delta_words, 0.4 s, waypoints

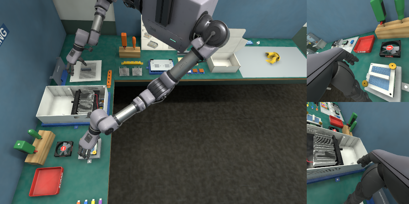R -442 851 792, 0 100 0, -64 0 -77, 96, tips 15 -12 123, 26 105 124, 5 106 125, -11 40 69, -27 37 63. L -278 917 290, 0 100 0, 64 0 77, 96, tips 15 12 123, 26 -105 124, 5 -106 125, -16 -106 122, -40 -102 103. Base. Camera 1067, 7 84 54, 100 -8 0

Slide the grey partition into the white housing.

R left 22 down 5 away 9 cw 5 close 10t500509501i499491501m500490500r500500498l500500497 L right 0 B500500500
